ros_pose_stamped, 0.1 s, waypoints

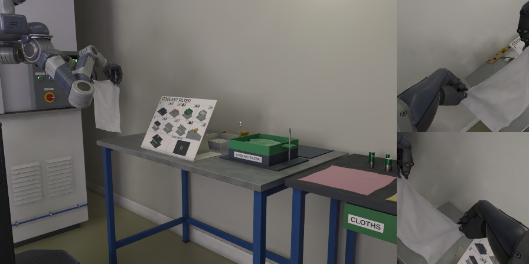R 479 -153 1207, 39 19 -90, 87 23 43, 0, tips 12 44 124, 21 46 124, 2 50 127, -13 47 122, -27 49 109. L 479 83 1207, 39 -18 -90, -89 19 -42, 0, tips 13 -46 124, 22 -52 126, 3 -51 125, -13 -47 122, -28 -49 109. Base. Camera -513 -1880 1270, 67 72 -17, 73 -68 -1
right_pose: {position: {x: 0.4792, y: -0.1527, z: 1.2070}, orientation: {x: 0.586, y: 0.779, z: 0.198, w: 0.100}}
right_gripper: {position: 0.0000}
right_thumb: {thumb_x: 0.0117, thumb_y: 0.0436, thumb_z: 0.1235}
right_index: {index_x: 0.0214, index_y: 0.0462, index_z: 0.1242}
right_middle: {middle_x: 0.0025, middle_y: 0.0500, middle_z: 0.1273}
right_ring: {ring_x: -0.0130, ring_y: 0.0471, ring_z: 0.1216}
right_little: {little_x: -0.0271, little_y: 0.0491, little_z: 0.1091}
left_pose: {position: {x: 0.4793, y: 0.0832, z: 1.2065}, orientation: {x: -0.607, y: 0.763, z: -0.196, w: 0.101}}
left_gripper: {position: 0.0000}
left_thumb: {thumb_x: 0.0134, thumb_y: -0.0457, thumb_z: 0.1237}
left_index: {index_x: 0.0216, index_y: -0.0523, index_z: 0.1262}
left_middle: {middle_x: 0.0031, middle_y: -0.0510, middle_z: 0.1255}
left_ring: {ring_x: -0.0125, ring_y: -0.0469, ring_z: 0.1220}
left_little: {little_x: -0.0279, little_y: -0.0490, little_z: 0.1088}
base: {forward: 0.0000, left: 0.0000, turn_left: 0.000}

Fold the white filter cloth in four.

right_pose: {position: {x: 0.4638, y: -0.1484, z: 1.2008}, orientation: {x: 0.588, y: 0.778, z: 0.196, w: 0.101}}
right_gripper: {position: 0.0009}
right_thumb: {thumb_x: 0.0215, thumb_y: 0.0854, thumb_z: 0.0961}
right_index: {index_x: 0.0174, index_y: 0.0231, index_z: 0.1111}
right_middle: {middle_x: 0.0059, middle_y: 0.0338, middle_z: 0.1177}
right_ring: {ring_x: -0.0130, ring_y: 0.0470, ring_z: 0.1216}
right_little: {little_x: -0.0271, little_y: 0.0490, little_z: 0.1091}
left_pose: {position: {x: 0.4641, y: 0.0880, z: 1.2002}, orientation: {x: -0.607, y: 0.763, z: -0.196, w: 0.101}}
left_thumb: {thumb_x: 0.0221, thumb_y: -0.0872, thumb_z: 0.0969}
left_index: {index_x: 0.0184, index_y: -0.0253, index_z: 0.1126}
left_middle: {middle_x: 0.0051, middle_y: -0.0380, middle_z: 0.1184}
left_ring: {ring_x: -0.0125, ring_y: -0.0477, ring_z: 0.1212}
left_little: {little_x: -0.0279, little_y: -0.0498, little_z: 0.1087}
base: {forward: -0.0001, left: 0.0001, turn_left: 0.000}
